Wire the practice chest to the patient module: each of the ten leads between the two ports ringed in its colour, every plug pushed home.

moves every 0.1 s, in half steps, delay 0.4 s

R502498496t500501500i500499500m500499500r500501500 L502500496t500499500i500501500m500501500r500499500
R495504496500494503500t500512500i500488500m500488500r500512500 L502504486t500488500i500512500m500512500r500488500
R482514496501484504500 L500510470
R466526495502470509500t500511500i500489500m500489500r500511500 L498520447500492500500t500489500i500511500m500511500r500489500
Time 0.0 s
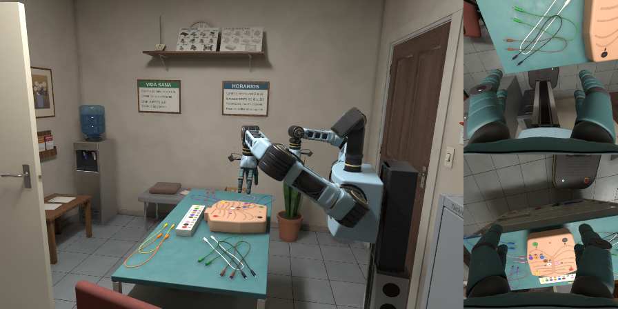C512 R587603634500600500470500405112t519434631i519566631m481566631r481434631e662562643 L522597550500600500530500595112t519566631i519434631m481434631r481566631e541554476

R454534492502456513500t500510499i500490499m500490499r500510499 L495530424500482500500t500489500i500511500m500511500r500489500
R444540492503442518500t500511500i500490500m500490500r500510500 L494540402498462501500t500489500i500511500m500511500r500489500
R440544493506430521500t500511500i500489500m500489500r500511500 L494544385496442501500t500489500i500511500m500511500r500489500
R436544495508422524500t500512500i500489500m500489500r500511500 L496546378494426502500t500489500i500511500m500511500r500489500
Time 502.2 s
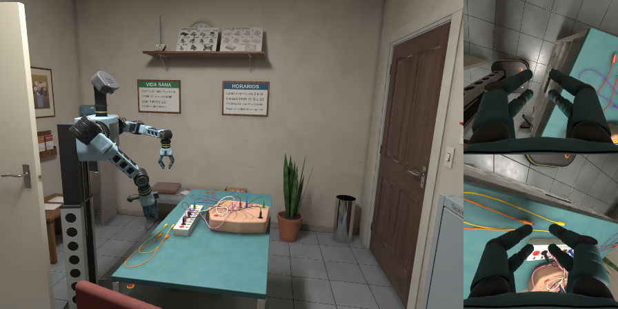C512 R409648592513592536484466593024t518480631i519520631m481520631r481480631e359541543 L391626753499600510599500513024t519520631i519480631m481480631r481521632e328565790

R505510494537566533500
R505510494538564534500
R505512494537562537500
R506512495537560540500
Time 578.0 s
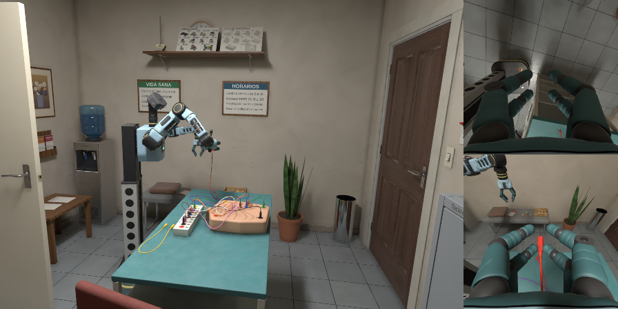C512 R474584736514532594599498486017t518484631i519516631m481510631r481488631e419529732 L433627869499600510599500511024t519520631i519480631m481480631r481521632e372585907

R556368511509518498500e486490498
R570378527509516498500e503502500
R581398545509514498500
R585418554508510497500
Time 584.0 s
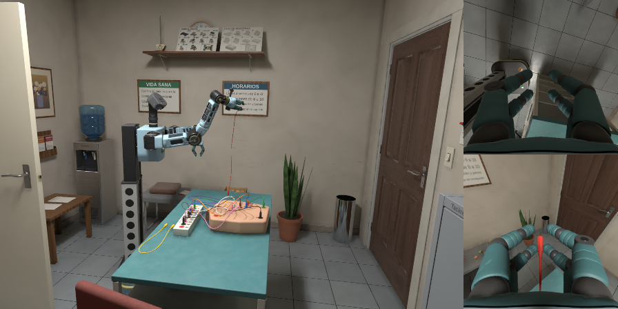C512 R517521755571527565567501426017t518484631i519517631m481510631r481488631e441572731 L433627869499600510599500511024t519520631i519480631m481480631r481521632e372586907

R520498520500534497500
R518500514500526497500
R514500512500520497500
hold
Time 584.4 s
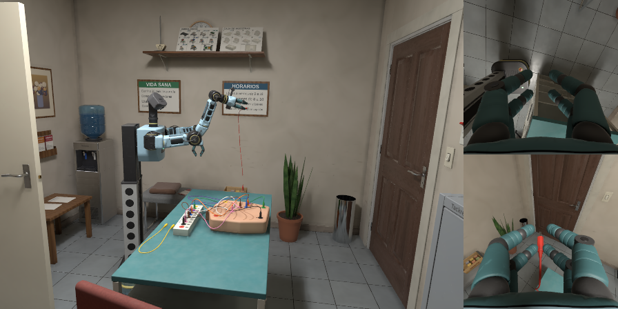C512 R523520759589527538539500408017t518484631i519517631m481510631r481488631e441573736 L433627869499600510599500511024t519520631i519480631m481480631r481521632e372585907

R503500500502506499500
hold
hold
hold
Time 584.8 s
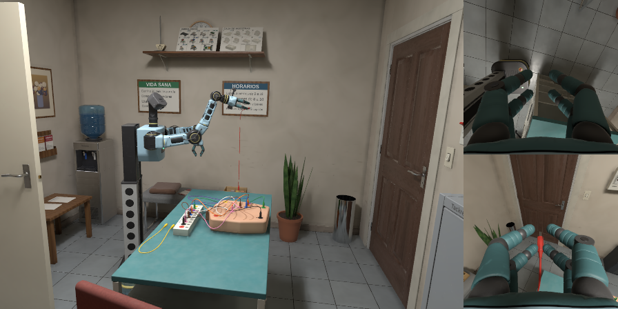C512 R527520763594526521522499403017t518484631i519517631m481510631r481488631e440572740 L433627869499600510599500511024t519520631i519480631m481480631r481521632e372585907

hold
hold
hold
hold
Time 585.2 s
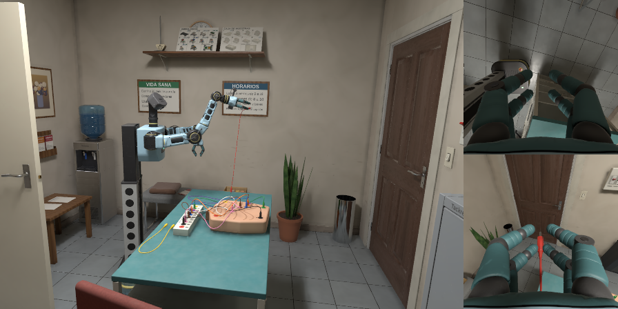C512 R528520763595525519520500402017t518484631i519517631m481510631r481488631e440572740 L433627869499600510599500511024t519520631i519480631m481480631r481521632e372585907

hold
hold
hold
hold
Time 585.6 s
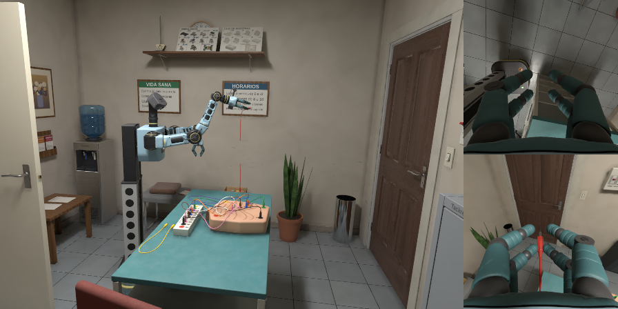C512 R528520763595525519520500402017t518484631i519517631m481510631r481488631e440572740 L433627869499600510599500511024t519520631i519480631m481480631r481521632e372585907

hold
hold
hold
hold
